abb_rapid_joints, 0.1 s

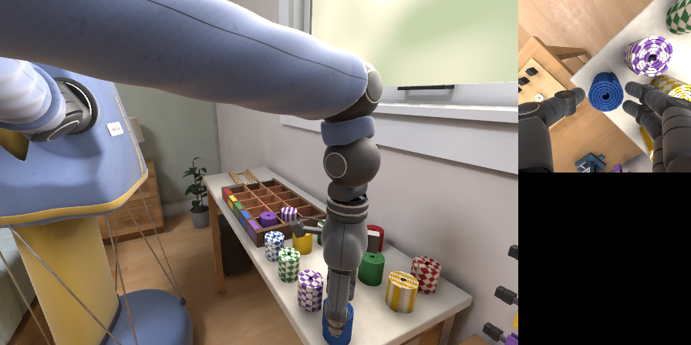R joints 123 65 -134 98 -75 11 58, 699 -606 72, 0 0 -100, 49 87 0, 56, tips 0 -40 177, 15 39 178, -15 39 178. Torso joints 587. Base. Camera 530 -929 434, 11 94 -31, 99 -12 -3
MoveAbsJ [123.4,65.3,-133.9,98.3,-75.5,10.9,58.4], vmax, fine, tool0;
g_MoveTo 56.4;
Set_thumb [0.0,-40.0,176.5];
Set_index [15.2,38.8,178.3];
Set_middle [-15.2,39.0,178.3];
Set_torso [586.9];
Set_base [0.0,0.0,0.0];

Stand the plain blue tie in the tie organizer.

MoveAbsJ [123.1,65.5,-133.8,98.2,-75.1,10.6,58.3], vmax, fine, tool0;
g_MoveTo 56.6;
Set_thumb [0.0,-40.3,176.6];
Set_index [15.2,38.5,178.3];
Set_middle [-15.2,38.4,178.3];
